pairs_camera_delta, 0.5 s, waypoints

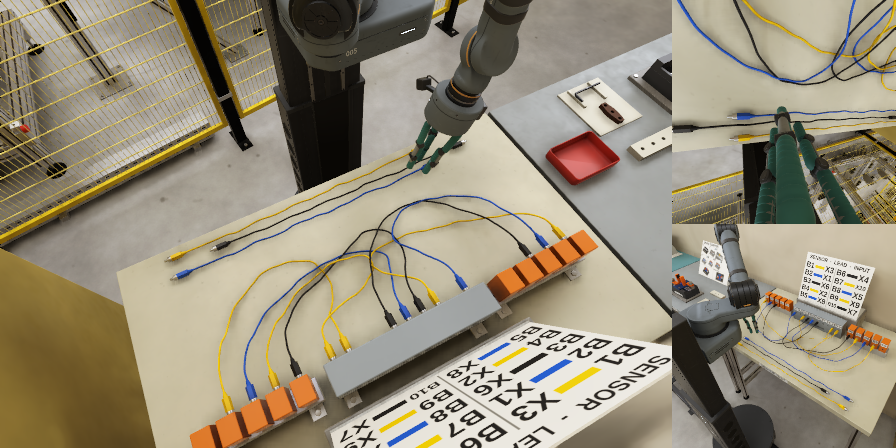R 199 -146 885, -21 51 83, -22 81 -55, 30. Base. Camera 1683, -4 -45 -89

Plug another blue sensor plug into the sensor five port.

position x=-2 y=-7 z=+23 rotation rx=+0.3 ry=-3.6 rz=-7.2 | base forward=+0 left=+0 turn_left=+0.0
